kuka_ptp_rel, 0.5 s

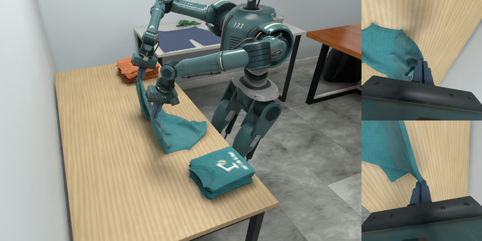R joints 106 26 -115 94 -95 65 -17, 542 -108 985, 32 -2 -95, 95 -6 32, 3. L joints 111 44 -124 93 -80 51 132, 559 215 989, 30 -19 -94, 95 -1 30, 2. Torso joints 426. Base. Camera 792 1142 1619, -29 -77 -57, -94 35 0

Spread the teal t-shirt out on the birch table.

R: PTP_REL {A1 -9.76, A2 -6.41, A3 -2.26, A4 -17.72, A5 -7.24, A6 -9.55, A7 -4.70}
R: GRIP(1.2)
L: PTP_REL {A1 -12.40, A2 -9.97, A3 0.58, A4 -19.23, A5 -0.27, A6 -10.79, A7 -5.66}
L: GRIP(0.0)
